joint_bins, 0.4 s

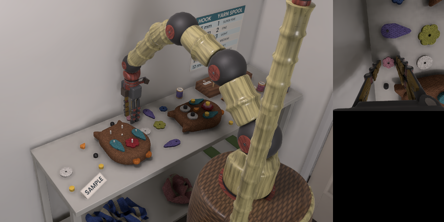R joints 17 50 20 68 0 42 -95, 707 -211 21, 0 0 -100, -98 21 0, 50. Torso joints 249. Base. Camera -203 863 1085, 45 -67 -59, -80 -59 7

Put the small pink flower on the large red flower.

128 127 128 128 128 128 128 77 128 128 128 128
